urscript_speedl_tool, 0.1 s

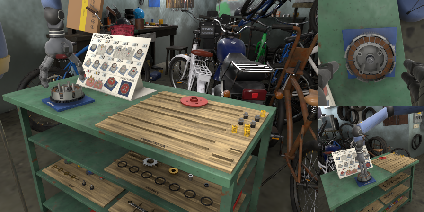R -417 295 1059, 0 100 0, -78 0 -62, 139, tips 0 -82 177, 15 80 178, -15 80 178. Base. Camera 403, 0 37 93, 100 0 0

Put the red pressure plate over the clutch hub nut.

speedl(in_tool([0.113, -0.048, 0.002, 0.00, 0.00, 0.00]), a=5)
rq_move(38)
set_thumb([0.000, 0.000, 0.000])
set_index([0.000, 0.000, 0.000])
set_middle([0.000, 0.000, 0.000])
set_base([0.000, 0.000, 0.00])
